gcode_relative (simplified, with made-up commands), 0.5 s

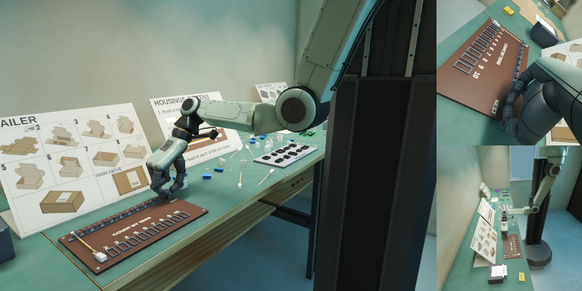R 207 -471 803, 0 0 -100, 99 -14 0, 0, tips 22 44 129, 26 65 131, 8 54 76, -14 51 67. Base. Camera 701 134 1157, -74 -62 -26, -64 77 -2

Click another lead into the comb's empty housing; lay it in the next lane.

G91 G1 X0.0 Y0.0 Z0.0 A0.0 B0.0 C0.0 S6.7
M100 (thumb) -0.1 -5.6 0.0
M100 (index) -1.0 8.2 -0.4
M100 (middle) 0.0 0.1 7.2
M100 (ring) 0.0 -2.5 8.2
